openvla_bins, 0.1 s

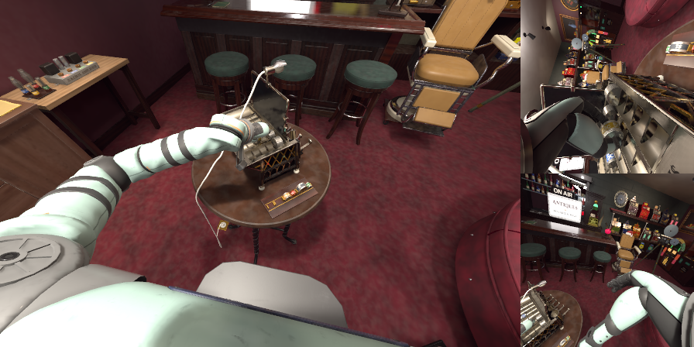R 207 -207 59, -34 26 90, 71 -56 43, 81, tips 13 -10 103, 18 89 104, 3 90 105. L -10 -118 589, -13 3 99, -87 47 -13, 9, tips 14 -25 104, 14 -54 105, 5 -38 53. Base. Head 11 52. Camera 588, 0 -61 -79

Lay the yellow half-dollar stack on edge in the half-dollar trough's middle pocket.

128 128 128 128 128 128 255 128 128 128 128 128 128 128 128 128 128 129 130 128 128 128 0 128 128 128 128 128 128 128 128 128 128 128 128 128 128
